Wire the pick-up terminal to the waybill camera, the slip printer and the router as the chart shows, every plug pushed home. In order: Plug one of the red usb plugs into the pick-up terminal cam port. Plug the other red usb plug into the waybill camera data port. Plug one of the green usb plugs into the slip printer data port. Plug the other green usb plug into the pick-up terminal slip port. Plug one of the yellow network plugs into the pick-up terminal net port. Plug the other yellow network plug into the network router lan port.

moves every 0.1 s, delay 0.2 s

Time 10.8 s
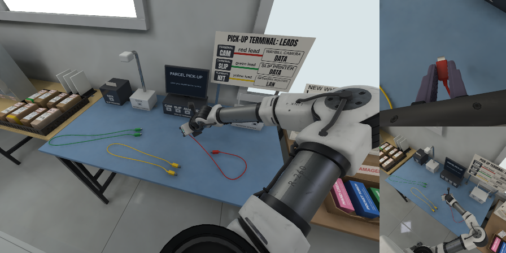C543 R489638386471582550587500549017e565547302

R475499524503519501500e479521528
R474499524504518501500
R474500523505518501500
R474500524506518501500
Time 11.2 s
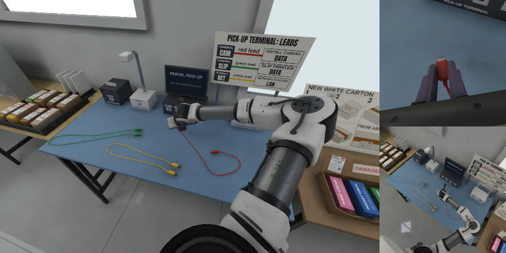C543 R479638395483579559596500527017e557556313

R474501525506518501500
R475502526506518501500e459514526
R477504528507517500500e454509524
R479508530508517499500e451511522
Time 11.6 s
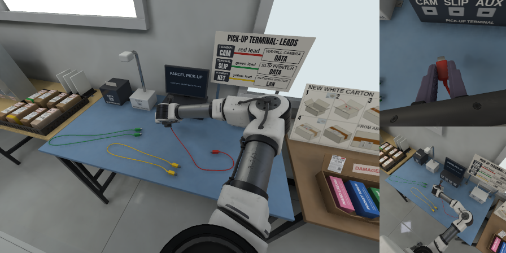C543 R468638406499574568600500501017e542563325

R482511532508516499500
R488513530506513499500
R495514524505510499500
R499509514
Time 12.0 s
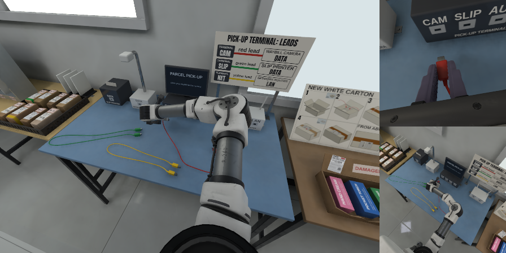C543 R460643420517566573597500477017e523570332

hold
R501500500500500500500
hold
hold
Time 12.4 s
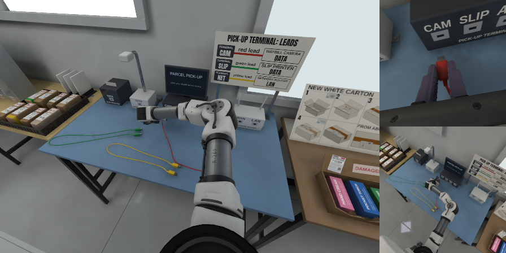C543 R460644422520564574597500474017e519573333

R504501510
R507502519
R509503522
R508503521
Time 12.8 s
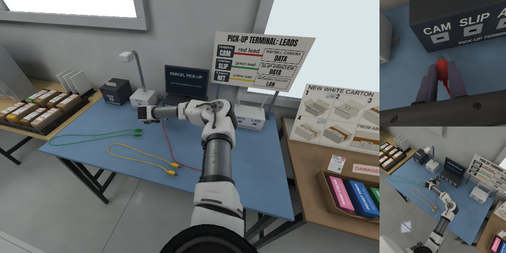C543 R462645426520564574596500474017e518575334

R506501516
R503500510
R502500507
R502500506
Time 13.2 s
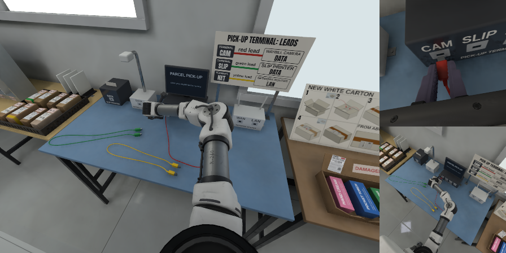C543 R464646433520564574597500474017e517577334

R503499507
R503499509
R503500511501501500500
R504500512
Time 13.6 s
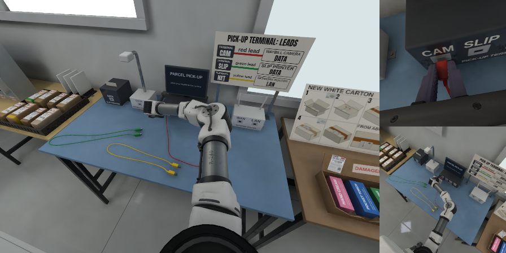C543 R465646435520565573597500474017e516578334

hold
R503500507
R502500503
R501500499
